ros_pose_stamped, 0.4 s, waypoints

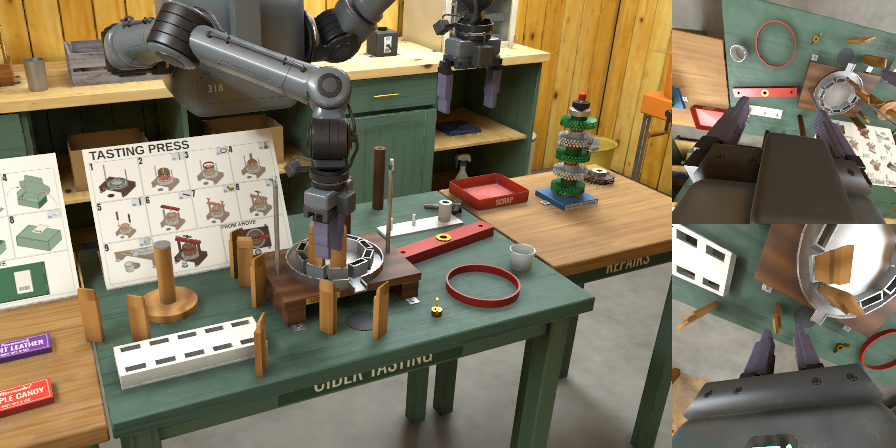R 579 -1 955, 0 0 -100, -59 80 0, 30. L 518 315 1175, 0 0 -100, 0 -100 0, 94. Base. Camera 1594 -433 1518, -83 36 -42, 40 92 1
right_pose: {position: {x: 0.5793, y: -0.0008, z: 0.9547}, orientation: {x: 0.313, y: -0.950, z: 0.000, w: 0.001}}
right_gripper: {position: 0.0299}
left_pose: {position: {x: 0.5176, y: 0.3149, z: 1.1751}, orientation: {x: 1.000, y: 0.000, z: 0.000, w: 0.001}}
left_gripper: {position: 0.0940}
base: {forward: 0.0000, left: 0.0000, turn_left: 0.000}

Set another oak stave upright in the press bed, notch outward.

right_pose: {position: {x: 0.5931, y: -0.0103, z: 0.9449}, orientation: {x: 0.252, y: -0.968, z: -0.001, w: 0.002}}
left_pose: {position: {x: 0.5175, y: 0.3150, z: 1.1750}, orientation: {x: 1.000, y: 0.000, z: 0.000, w: 0.001}}
